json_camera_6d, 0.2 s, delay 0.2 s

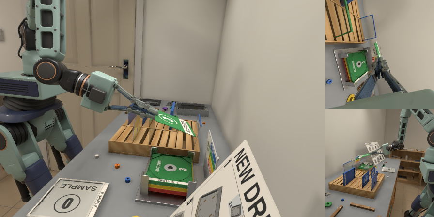R -33 12 553, 91 38 16, 41 -89 -21, 0. Base. Camera 1178, 7 -95 -29
{"arm": {"position": [-0.033, 0.012, 0.553], "rotation": [-0.064, -0.256, 0.965, 0.405, -0.890, -0.210], "gripper": 0.000}, "base": [0.000, 0.000, 0.000]}

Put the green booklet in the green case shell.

{"arm": {"position": [-0.041, 0.098, 0.554], "rotation": [0.118, -0.282, 0.952, 0.356, -0.883, -0.306], "gripper": 0.000}, "base": [0.000, 0.000, 0.000]}
